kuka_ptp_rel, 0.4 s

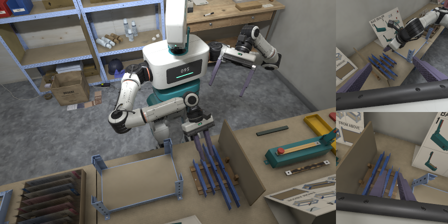R joints 90 32 -79 113 -123 92 77, 546 -94 1058, 62 2 -78, 1 -100 -1, 34. L joints 86 47 -33 128 -81 88 32, 382 80 1245, 44 -64 -63, -80 -60 6, 128. Torso joints 374. Base. Camera 877 -399 1835, -61 25 -75, 41 91 -4

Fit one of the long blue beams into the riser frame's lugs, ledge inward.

R: PTP_REL {A1 -6.79, A2 -13.60, A3 -7.80, A4 -13.56, A5 -11.77, A6 -0.05, A7 11.42}
R: GRIP(27.5)
L: PTP_REL {A1 9.81, A2 -3.20, A3 -7.86, A4 0.50, A5 -10.69, A6 8.91, A7 16.79}
